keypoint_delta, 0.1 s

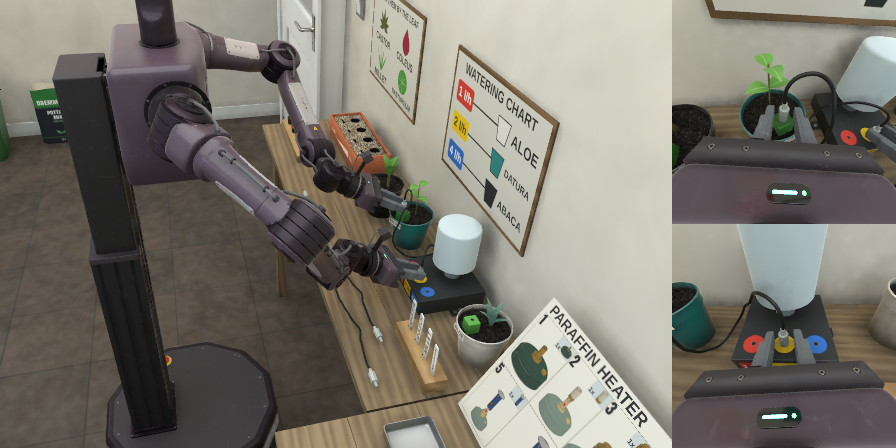R 225 930 1114, 87 41 28, 32 -4 -94, 27. L 196 867 1311, 91 42 5, 5 0 -100, 27. Base. Camera 1000, 2 58 81, 100 -3 0

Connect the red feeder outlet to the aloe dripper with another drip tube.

R493498497 L493498501
